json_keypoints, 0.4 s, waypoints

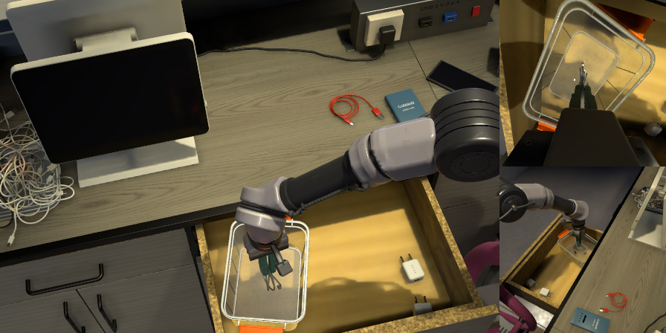R 410 628 98, 0 0 -100, 14 -99 0, 6. Camera -188 714 1365, 56 -6 -83, -20 -98 -6
{"arm": {"points": [410.3, 628.1, 217.6, 408.2, 640.4, 97.5, 411.8, 614.7, 97.6]}}

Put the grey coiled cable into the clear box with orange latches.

{"arm": {"points": [406.5, 628.8, 170.5, 403.6, 653.4, 50.5, 410.6, 603.9, 50.6]}}
